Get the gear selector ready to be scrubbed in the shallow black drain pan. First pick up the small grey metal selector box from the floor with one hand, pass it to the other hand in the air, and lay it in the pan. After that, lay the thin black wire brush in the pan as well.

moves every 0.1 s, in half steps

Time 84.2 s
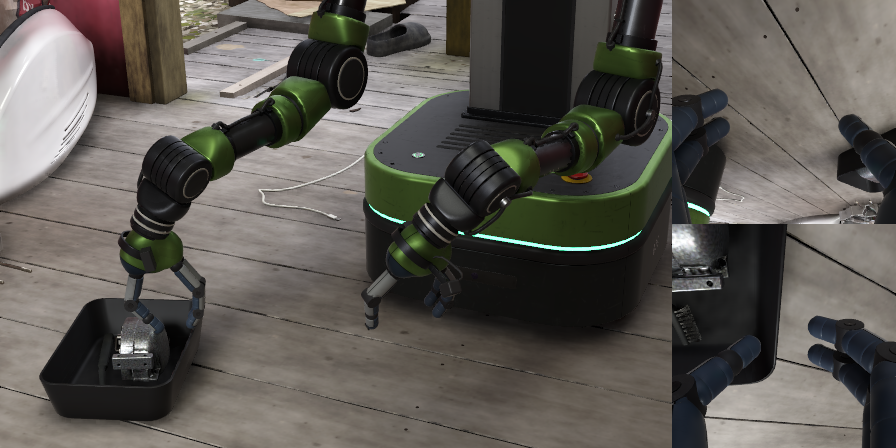C525 R433699605518598494598482507035t500474645i512526646m488525646e491630676 L517688585484594529411499455082t500550645i512451647m488451647e599636641

R512414515464500529500
R512418515461500532500
R512424515462500530500
R510432514468500524500
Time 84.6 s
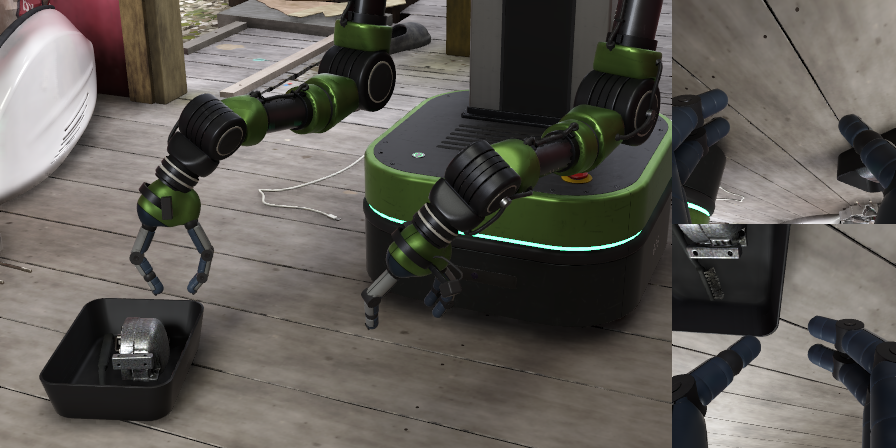C525 R434685607500596473600502509035t500474645i512526646m488525646e503637691 L517688585484594529411499455082t500550645i512451647m488451647e599636641

R508450510476500518500
R506470506
R503488502
hold
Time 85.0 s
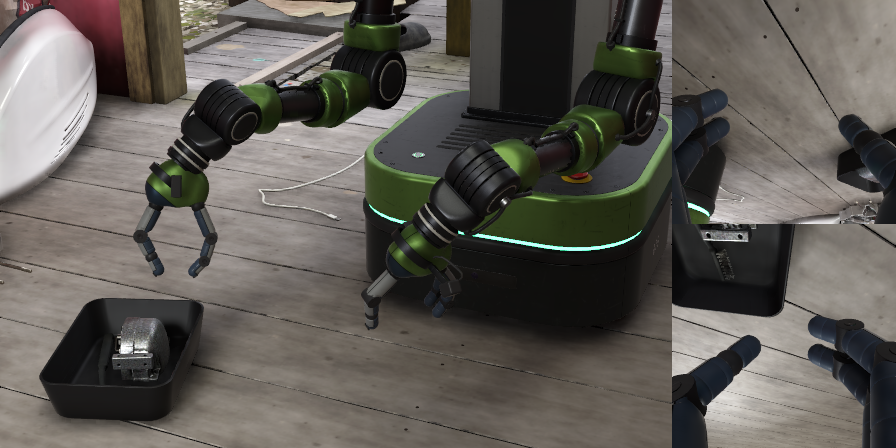C525 R435680608495594465599509509035t500474645i512526646m488525646e508638697 L517688585484594529411499455082t500550645i512451647m488451647e599636641

hold
hold
hold
R500500500
R500502500
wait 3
